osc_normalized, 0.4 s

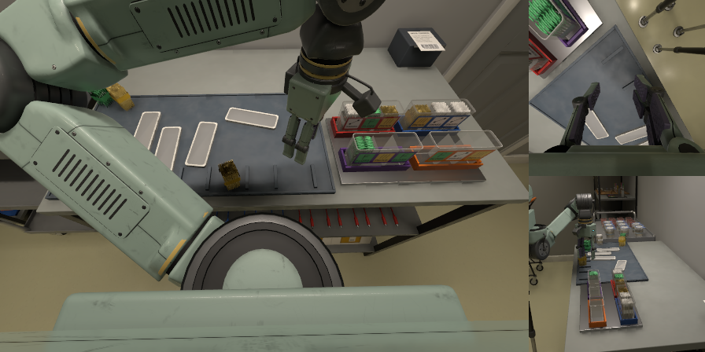R 480 -83 120, 0 0 -100, -81 59 0, 55. Base. Head -1 60. Camera 223 -2 433, 50 -1 -87, -2 -100 0

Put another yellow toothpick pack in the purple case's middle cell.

[-0.073, 0.389, 0.000, -0.002, 0.002, 0.788, 0.09, 0.000, 0.000, 0.000, 0.000, 0.000]
